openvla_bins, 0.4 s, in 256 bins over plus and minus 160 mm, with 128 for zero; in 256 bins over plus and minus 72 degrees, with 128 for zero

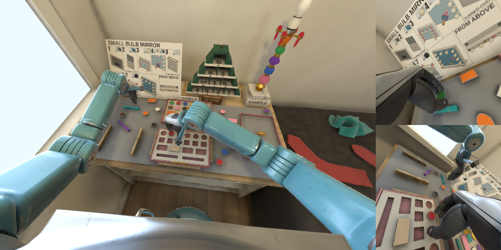R -59 32 596, -2 57 82, -71 -59 39, 35, tips 15 21 125, 21 72 126, 4 72 125. L -287 -137 716, 0 57 82, 27 79 -55, 21, tips 15 -28 124, 21 -63 126, 4 -65 125. Base. Head 4 54. Camera 1330, 0 -59 -81

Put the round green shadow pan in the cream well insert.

199 163 99 128 160 172 94 128 128 128 128 128 128 128 128 128 193 184 85 125 142 140 15 128 126 127 128 129 127 128 130 127 128 128 128 128 128
